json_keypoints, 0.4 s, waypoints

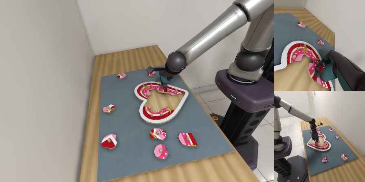R 472 -57 76, 1 -1 -100, -6 -100 1, 1, tips 16 35 124, 16 58 126, 7 45 65, -10 42 58, -21 41 52. Base. Camera 673 514 561, -7 -76 -64, -98 18 -11
{"arm": {"points": [470.5, -54.9, 196.1, 472.2, -46.0, 76.0, 470.9, -67.1, 76.3], "thumb": [15.7, 35.2, 124.2], "index": [15.8, 58.2, 125.5], "middle": [6.8, 44.6, 64.9], "ring": [-9.7, 41.9, 57.6], "little": [-21.1, 41.0, 52.4]}, "base": [0.0, 0.0, 0.000]}

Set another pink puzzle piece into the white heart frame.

{"arm": {"points": [411.6, -1.2, 183.5, 415.5, 5.5, 63.3, 406.1, -12.7, 63.8], "thumb": [16.2, 42.2, 122.2], "index": [16.7, 50.9, 123.2], "middle": [6.8, 44.6, 64.8], "ring": [-9.9, 41.4, 58.0], "little": [-20.7, 40.2, 53.0]}, "base": [-0.1, -0.1, 0.000]}
